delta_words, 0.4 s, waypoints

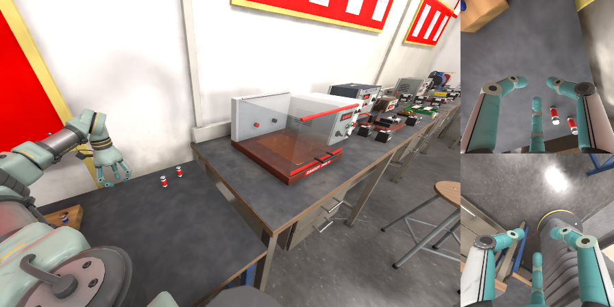R 415 353 81, 1 100 0, -67 0 -75, 50, tips 0 -33 146, 29 16 147, -28 17 147. L -450 411 499, 0 100 0, -57 0 82, 38, tips 0 27 146, 23 -13 146, -23 -14 147. Base. Head 40 30. Camera 1312, 0 50 86, 100 0 0

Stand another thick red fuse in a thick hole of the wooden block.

R right 0 open 1t500500500i500500499m499500499 L right 144 down 15 away 69 cw 10 close 1t500501500i500500500m500500500 B500500500
